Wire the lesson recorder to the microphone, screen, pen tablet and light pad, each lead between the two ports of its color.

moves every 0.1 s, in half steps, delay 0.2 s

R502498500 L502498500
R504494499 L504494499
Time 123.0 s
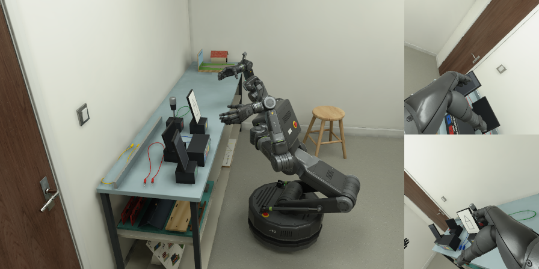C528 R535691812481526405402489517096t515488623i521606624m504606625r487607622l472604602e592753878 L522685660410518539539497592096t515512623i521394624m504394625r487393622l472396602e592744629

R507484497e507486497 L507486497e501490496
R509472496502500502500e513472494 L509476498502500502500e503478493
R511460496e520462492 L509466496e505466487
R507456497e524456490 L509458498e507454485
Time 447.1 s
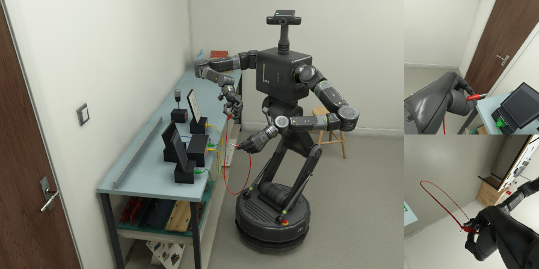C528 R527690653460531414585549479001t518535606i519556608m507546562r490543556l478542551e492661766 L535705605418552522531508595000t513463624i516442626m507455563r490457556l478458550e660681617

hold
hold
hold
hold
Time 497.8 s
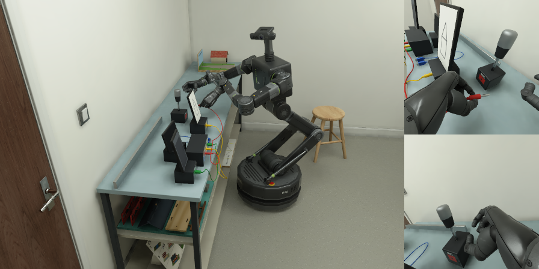C528 R463727832463548421409465521009t517530607i518564608m507544574r490540566l479539559e531736935 L487744810442574534544493589000t515464624i516443625m506455563r490457556l478458550e559717746

R469560543512490533500 L476542467496472511500
R475552536512492525500 L479532470496478509500
R483540525509496518500 L486522477497484506500
R491516513504498509500 L495508485
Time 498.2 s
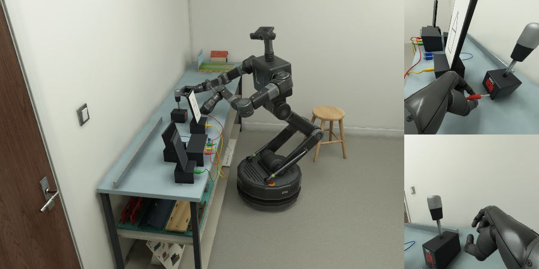C528 R456739841458546422418445512009t517530607i518564608m507544574r490540566l479539559e538741941 L482753804431570520527499596000t515464624i516443625m506455563r490457556l478458550e558722750

R499506504
L503496496500498500500
hold
hold
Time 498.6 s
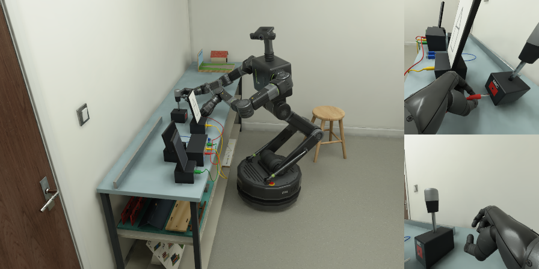C528 R454742842457546423420441510009t517530607i518564608m507544574r490540566l479539559e540743941 L481754802430569517524500597000t515464624i516443625m506455563r490457556l478458550e558723751

hold
L502498500
R503494496
hold
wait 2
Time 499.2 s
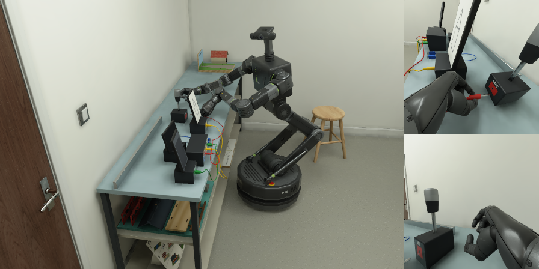C528 R454742842457546423420441510009t517530607i518564608m507544574r490540566l479539559e540743941 L481754802430569517523500597000t515464624i516443625m506455563r490457556l478458550e558723751

Rt500499501i500501502m499500501
Rt501493509i499509511m499501512r500499505l500500501
Rt501479517i498524517m498510532r499501525l501498514
Rt499465515i501534513m498538546r496528551l499510538
Rt499468507i503527505m498559537r496561549l494542547
Rt498480500i504516499m499551517r498560528l492562528
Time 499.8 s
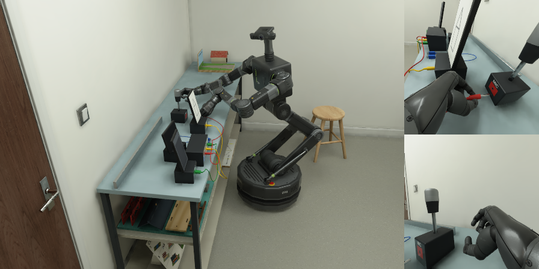C528 R454741842457546423420441510033t518516620i516582623m505547598r490538582l479537568e540743940 L481754802430569517523500597000t515464624i516443625m506455563r490457556l478458550e558723751

Rt498491498i504507499m500525502r501535505l495551505
Rm500510499r501515498l499527493
Ri501501500r500508499l500510496
Rt500507501i500494501m500496500r500500499l500495502
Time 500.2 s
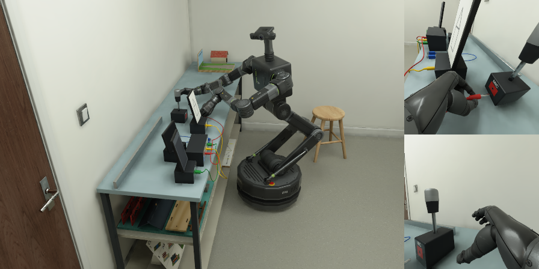C528 R454741842457546423420441510096t516489623i521606624m504603625r487600623l472597606e540743940 L481754802430569517523500597000t515464624i516443625m506455563r490457556l478458550e558723751

R499496496503500496500t500513501i500488501m501488500r500491500l500493503
R493494495504498489500t500510501i500488500m501487500r500489500l500491504
R485492491506498481500t500507500i500494500m500494500r500489500
R482492490507498477500t500505500i500495500m500494500r500496500
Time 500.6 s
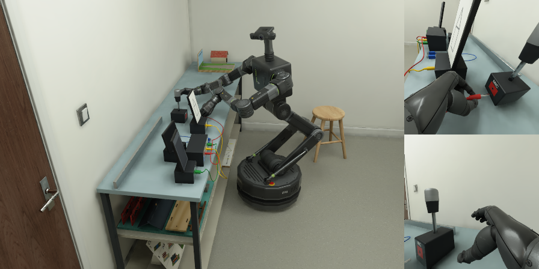C528 R454741842458548423419443509084t515498624i521597625m504597625r488598622l473593608e538740941 L481754802430569517523500597000t515464624i516443625m506455563r490457556l478458550e558723751

R484492489507498475500t500511501i500494501m500497501r500496500
R486494489505498476500t500503500i500498500m500498500r500499500
R488494489504498478500i500499500m500499500r500498500
R488496488506496481500t500497500e469452490
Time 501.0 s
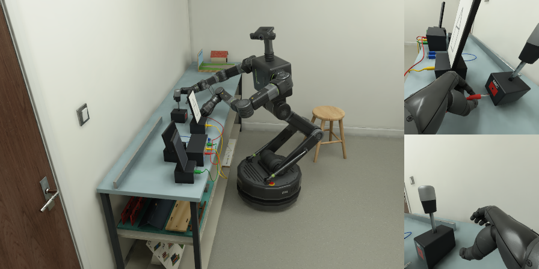C528 R451741840466556424411455506070t515505624i521590625m504590625r488592622l473590609e531731941 L481754802430569516523500597000t515464624i516443625m506455563r490457556l478458550e558723751

R487494485506496479500
R487496485507498477500
R487496483507498475500
R487496481507498475500
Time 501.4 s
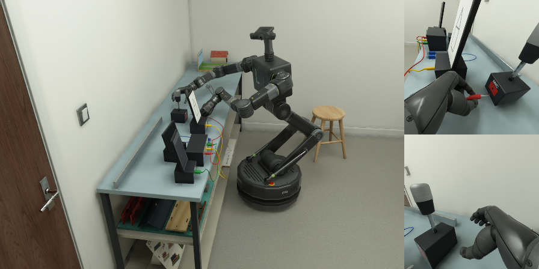C528 R448741838477563426405468503070t515505624i521589625m504590625r488590622l473590609e525721939 L481754802430569516523500597000t515464624i516443625m506455563r490457556l478458550e558723751

R487496481507498475500
R487498481505498474500
R487498481505496474500
R490498480507496475500
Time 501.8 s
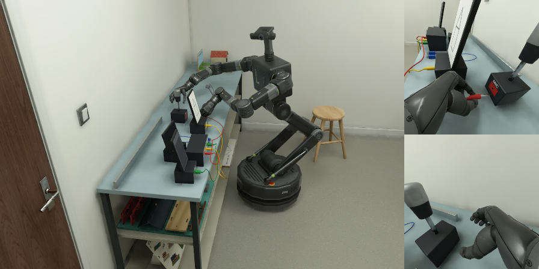C528 R445741834490569429401486500070t515505625i521589625m504590625r488590622l473590609e520714934 L481754802430569516523500597000t515464624i516443625m506455563r490457556l478458550e558723751

R490498480507498475500
R492500478507498475500
R492500478507498475500e479482453
R492500478507498475500e479482449
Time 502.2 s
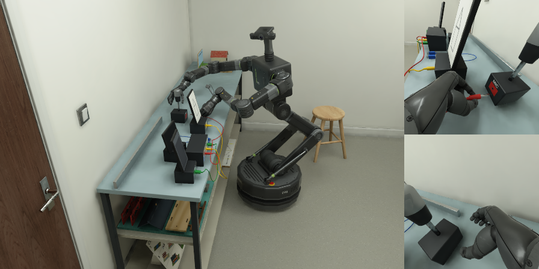C528 R443742830506573432400507498070t515505625i521589625m504590625r488590622l473590609e514709924 L481754802430569517523500597000t515464624i516443625m506455563r490457556l478458550e558723751

R494500480505498474500
R494502478505498474500
R494502478507498475500
R494502476507496475500
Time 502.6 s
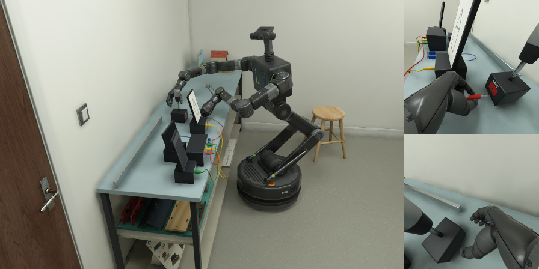C528 R442742827519573435403523497070t515505625i521589625m504590625r488590622l473590609e511706917 L481754802430569517523500597000t515464624i516443625m506455563r490457556l478458550e558723751

R496504471506498481500
R497504465503498486500
R499504465502500492500
R500504467
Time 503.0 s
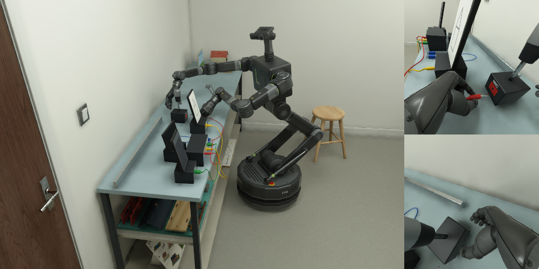C528 R440744821534571439408540496070t515505625i521589625m504590625r488590622l473590609e508704901 L481754802430569517523500597000t515464624i516443625m506455563r490457556l478458550e558723751

R501504472
R503504476
R504504480
R505502483 L500498498
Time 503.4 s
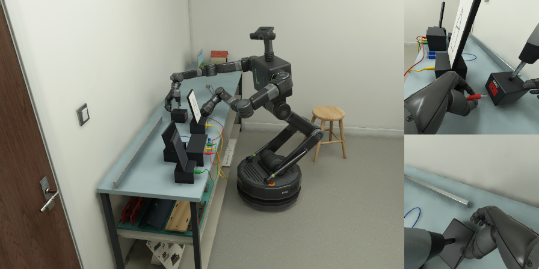C528 R440745815536571439410543496070t515505625i521589625m504590625r488590622l473590609e508704895 L481754802430569517523500597000t515464624i516443625m506455563r490457556l478458550e558723751

R504500489 L495500495
R503498493 L490502490500500502500
R507500495 L486504487
R513502496 L486504487
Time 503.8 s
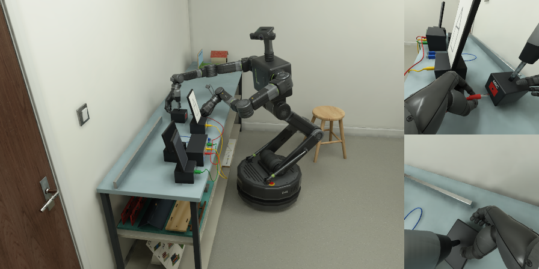C528 R440746812536571439409542496070t515505625i521589625m504590625r488590622l473590609e508705892 L480754802430569517523500597000t515464624i516443625m506455563r490457556l478458550e558723751

R515502497 L486502487
R513500496 L486502489500500502500
R511498498 L487502493e498494500
L490500498
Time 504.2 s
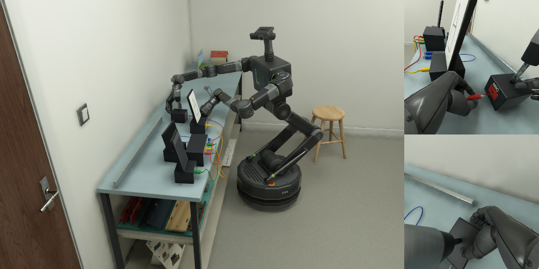C528 R442746811535571439409542496070t515505625i521589625m504590625r488590622l473590609e508706894 L476756799429569516523500597000t515464624i516443625m506455563r490457556l478458550e558723750

L493496503
L495498503
R504496499 L496498501
L496496501
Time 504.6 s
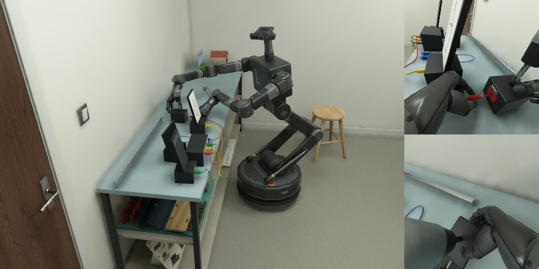C528 R443747811535571439409542497070t515505625i521589625m504590625r488590622l473590609e508706894 L474756798429568516523501597000t515464624i516443625m506455563r490457556l478458550e558723751

L498496502
L500494502
L500494502
L500494502
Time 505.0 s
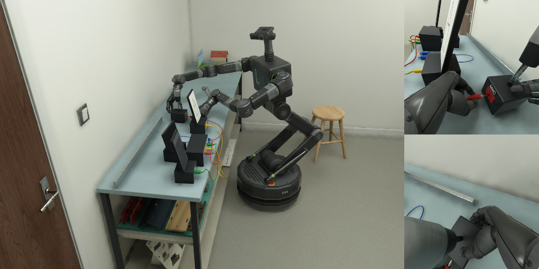C528 R443747811535571439409542496070t515505625i521589625m504590625r488590622l473590609e508706894 L473756799429568516523501597000t515464624i516443625m506455563r490457556l478458550e557722752

L500498502502498500500
L498500502
hold
hold
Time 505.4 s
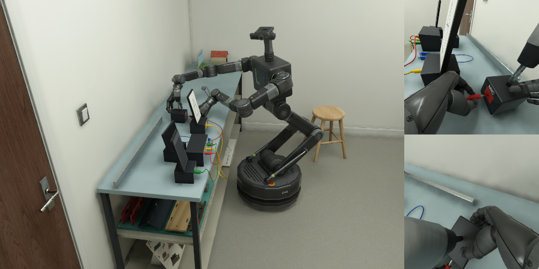C528 R443746811535571439409542496070t515505625i521589625m504590625r488590622l473590609e508706894 L472756799429568516522500598000t515464624i516443625m506455563r490457556l478458550e557723753

hold
L496498499t505470486i507532482l500500501
L490498500500502500500t506461478i509540473
R504498499 L485498503t507460477i510541472
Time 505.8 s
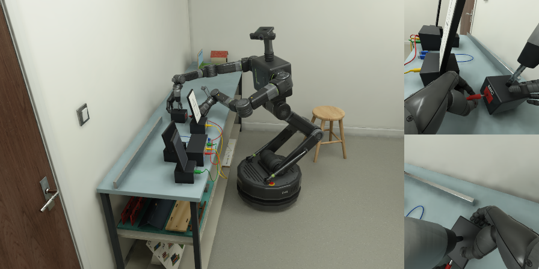C528 R443746811535571439409542496070t515505625i521589625m504590625r488590622l473590609e508706894 L472756799429568516522500598000t516464624i516443625m506455563r490457556l478458551e557723753

L487496504t507459476i510542472
L487496506500502502500l501500500
L483496505i510543471
R502500500 L482498507500500502500
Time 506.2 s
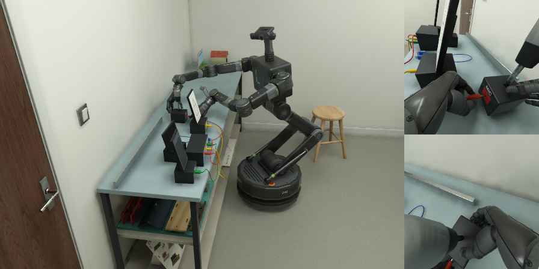C528 R444746810535571439409542496070t515505625i521589625m504590625r488590622l473590609e508706894 L470756799429568517523500597000t514462623i516442625m506455563r490457556l478458551e556722754

L486496508500498500500
R506498499m500499500 L488496510500496500500
L486494511500496502500t508462478
R509498498 L483494513500496502500
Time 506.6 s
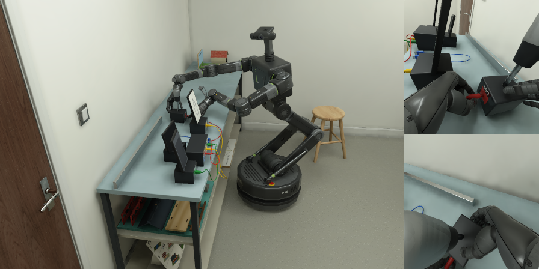C528 R443746811535571439409542497071t515505625i521591625m504591625r488590622l473590609e508706894 L467756800429569516522500598000t514461623i516442625m506455563r490457556l478458551e555722756

R511500496i500496501m500496501 L483494513502496502500
R511500494 L483492513502496502500t509465479i511545469
R514500492i500493501m500493501r500497500 L483492513
Ri499492500m500492500 Lt510467481i511547468
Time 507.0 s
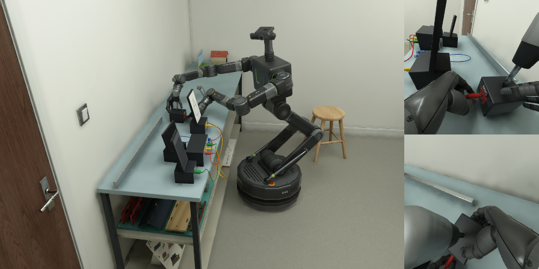C528 R443746811534571439409541497074t515504625i521594625m504594625r487592622l473590609e508706895 L465756801428569513518500598000t513458622i515440626m506455563r490457556l478458551e553722760

Ri499491501m500491500r500496500 Lt509465479i510545472
Ri499490501m500490500r500495500 L495486507t508469480i508538475
Ri500490501m500490500
Ri500489500m500489500
Ri500488500m500489500r500495500
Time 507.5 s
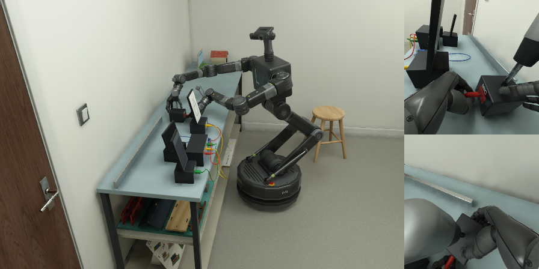C528 R443746811534572439409541498074t515504625i521593625m504593625r487592622l473590609e508706896 L464757802429569512517500599000t512454620i516445624m506455562r490457556l478458551e553723762

R518500489m500488500
R521500488i500488501r501496500
R523500488i500488501 L490486508
R523500486i500487501m500488499
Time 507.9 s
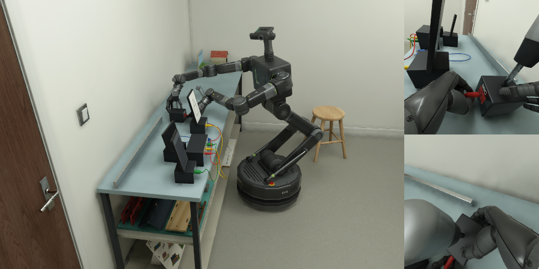C528 R443746812533572439409541498072t515504625i521592625m504592625r487590622l473590609e508706896 L464757802428569512517500599000t511453620i517446624m506455562r490457556l478458551e553723761

R523500484
R525500485i500486500m501487499r500496500 L490486510
R527500485i500486500m501487499 L488486510e492488511
Ri500485500
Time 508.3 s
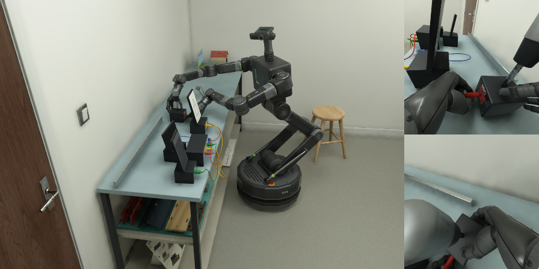C528 R443746812533572439409541499072t515504625i521592625m503591625r488590622l473590609e508706897 L464757802429569512517500599000t510453620i517446624m506454562r490457556l478458551e553723762

R523498484m500486499 L490484508
Ri500485500
R521498484
Rr501498500
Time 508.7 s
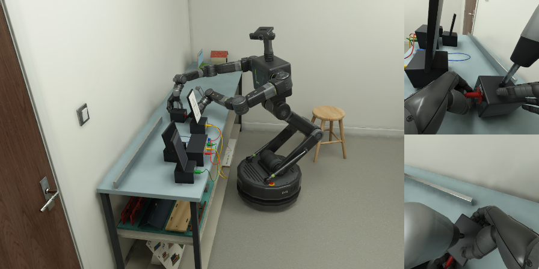C528 R444747812533572439409541499070t515504625i521590625m504590625r487589621l473590609e508706898 L463757802429569512517500599000t510453620i517446624m506454562r490457556l478458551e552722762

Lt510471482i508537475
R515498487 L498490502500504502500t509480490i506528485m500500502r500501502l500501501
R509498487i500486501r500499500 L502496498500506502500t506500500i501507497m500502507r500502506l500501503
R502496490r500501500 L502498498500508502500t505515504i499491501m500501508r500504507l501502507
R495496495r499502500 L500494500502510502500t505517504i498489501m500501511r500502508l501501504
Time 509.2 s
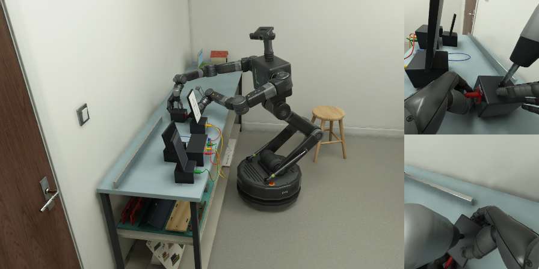C528 R444747812534572439409541498067t515504625i521587625m504587625r488587621l473590609e508706897 L464758802429569512517500598000t510454620i517446624m506455562r490457557l478459552e553722761

R488494498i501492500m501494500r500502500 L500494500502508502500t505517504i499488502m500500509r500501506
R484494501i501495500m501497500 Lt501508501i499494501m499500508r500500504l500500502
R487494502500498500500i501499500m501501500r500501500 L502500500500502500500t501505501i500499501
Ri500504500m500507501 L502502500500502500500t501501500i500502500m499499504r500499500
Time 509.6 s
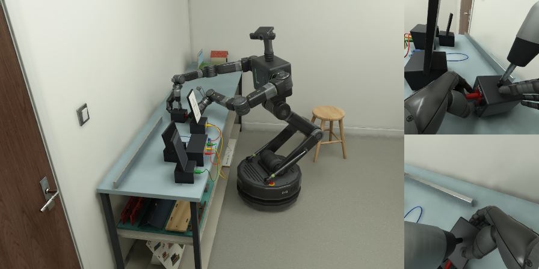C528 R441747811535571439409542497060t515505625i521579626m504579625r488589622l473590609e508705892 L464757802429568516522500597010t515471624i515434625m507457573r490460566l479460557e554722759

R500498500i500509500m499509501 Lt500499500l500500501
Ri499509499m499507500 Lt500498500r500500499
L502502498t499498500
Lm500500501l501501501
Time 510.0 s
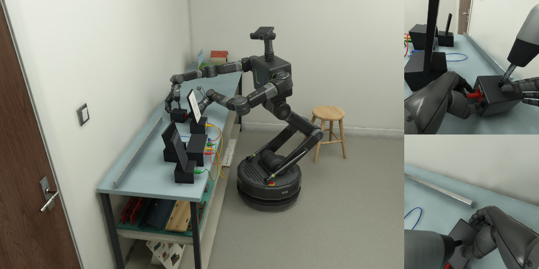C528 R440747811536571439410542496066t515505625i521584626m504587626r488589622l473590609e508705891 L464757802429568517523500597012t516473624i515435626m506456576r490460566l478460559e554722759

Ri500501500m500501500
hold
Lm501500500
hold
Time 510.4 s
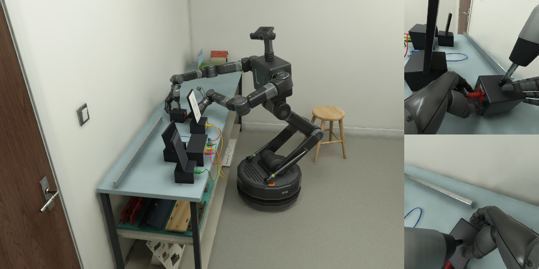C528 R440747811536571439409542496069t515505625i521588625m504589625r488589621l473590609e508705891 L464757802429568517523500597010t515471625i515435626m506456576r490460566l479461560e554722759

Lm500500499
R501494506 L504492499m500500499
R497492516 L507482497m500500499
R498484532e497490524 L511464496m500500499
R501480545e499488538 L515450497
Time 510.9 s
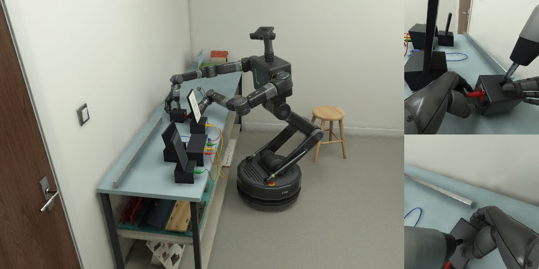C528 R439746812536571439409542496069t515505625i521589625m504589625r488589621l473590609e508705892 L464757802429568517523500597010t515472625i515435626m506456575r490460566l479461560e554722758

R503482537 L519438496
R505488517 L525434495e500468482
R511470518497502507500 L540450506502506500500e505478476
R517440536493506517500 L555468521504514501500e512492472
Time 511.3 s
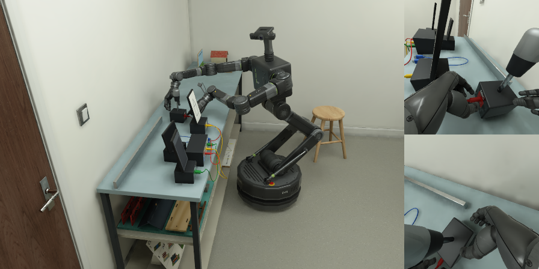C528 R439743820535571439409542496069t515505625i521589625m504589625r488589621l473590609e508703898 L467746802429568517523500597010t515472625i515435625m506456575r490460566l479461560e554717755

R526418544489510524500 L566480527506520501500e519502465
R536418534487514526500 L570480520508524500500e527504454
R539430518485516526500 L567480501511524498500e535500444
R538442505481516525500 L566480486511524496500e543498437
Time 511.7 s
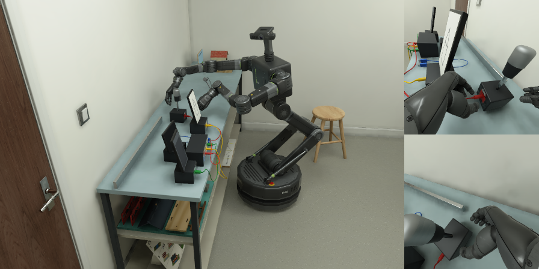C528 R442732826523571434405530499069t515505625i521589625m504589625r488589621l473590609e511700917 L478740806431567526533498594010t515472625i515435625m506456575r490460566l479461560e557716748

R535452497479516522500 L561480477512522492500e547494436
R531460496478518520500 L560478475512522490500e549490438
R528466491476518520500 L554472472513518486500
R525472488474520519500 L554468466512514482500
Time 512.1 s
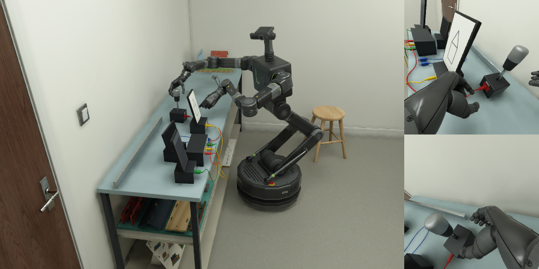C528 R448720827503564423401514508069t515505625i521589625m504589625r488589621l473590609e515700929 L492736804439567542548489587010t515472625i515435625m506456575r490460566l479461560e567715735

R520476479472518517500 L547462458509510483500
R515480474473518515500 L543460447505508485500
R509482465471516515500 L540460439503506486500e557466450
R502486460471516515500 L541462437503504486500
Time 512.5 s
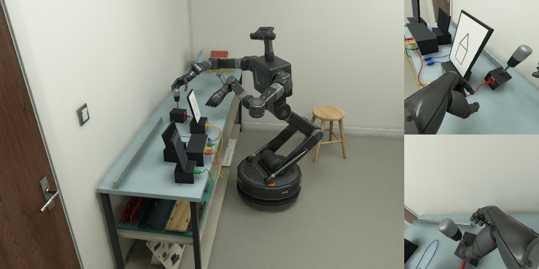C528 R451715825486550415402505519069t515505625i521589625m504589625r488589621l473590609e516704931 L501731798449569552553478582010t515472625i515435625m506456575r490460566l479461560e574712727

R495492462475514513500 L537470448
R494496470482510509500 L527480465501500494500
R493498482489506506500 L516488481
hold
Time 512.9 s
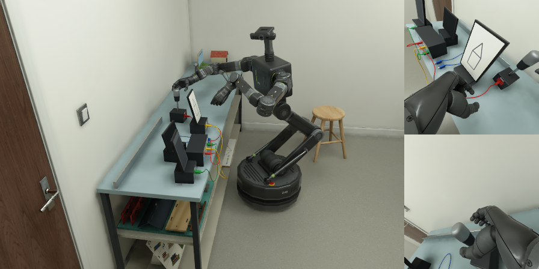C528 R451712816472530409404499530069t515505625i521589625m504589625r488589621l473590609e515716924 L510724786457572555554472580010t515472625i515435625m506456575r490460566l479461560e587706717

L502498500
hold
hold
hold
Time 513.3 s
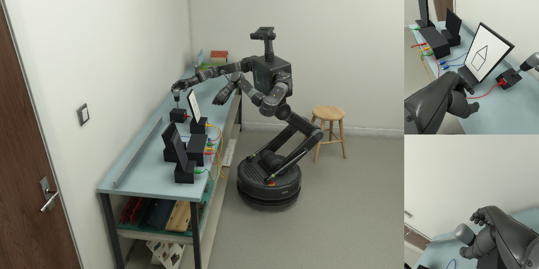C528 R450712815470526408405499531069t515505625i521589625m504589625r488589621l473590609e515717922 L511723784458572555553471580010t515472625i515435625m506456575r490460566l479461560e588705717

hold
R502498502
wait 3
R499508494500500498500
R496520487
R494530478e496514479
R490532476498502500500e497516475
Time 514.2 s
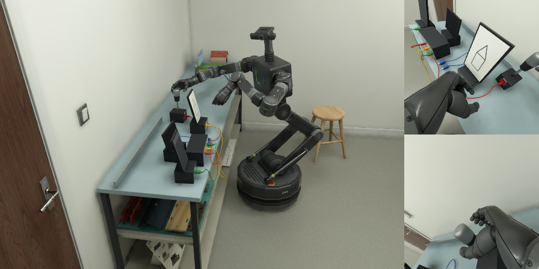C528 R450712815470526408405499531069t515505625i521589625m504589625r488589621l473590609e515717922 L511723784458572555553471580010t515472625i515435625m506456575r490460566l479461560e588705717

R492532476
R494528478
R495520485
R496514489
